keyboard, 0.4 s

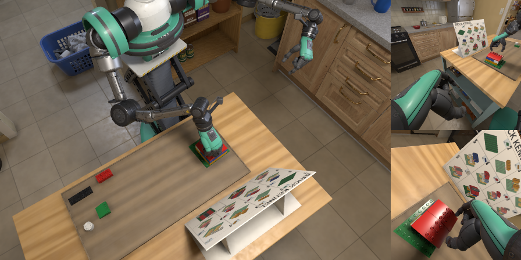R 14 1026 513, -27 96 5, 68 22 -70, 37, tips 15 11 124, 15 83 125, 6 43 74, -10 41 66, -22 39 60. L 371 954 877, -57 82 -12, -21 0 98, 38, tips 15 -10 124, 15 -84 125, 6 -43 74, -10 -40 66, -21 -39 59. Base. Camera 2014, -3 86 50, 100 4 0

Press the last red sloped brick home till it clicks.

R> a13 f3 w7 i9 q2 l13
